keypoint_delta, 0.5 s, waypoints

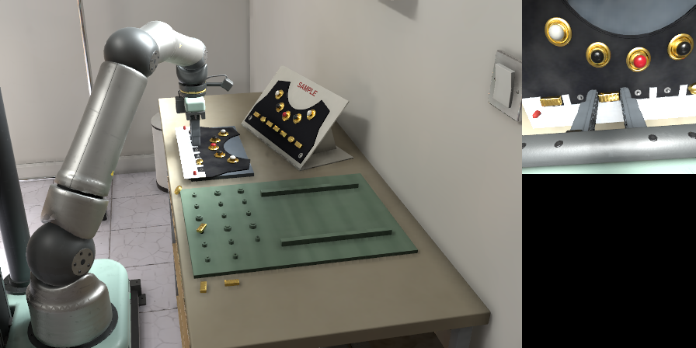R -169 640 1457, 0 100 0, 19 0 -98, 28. Camera 671, 0 45 89, 100 0 0

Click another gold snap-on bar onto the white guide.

R499492500505500473495500528
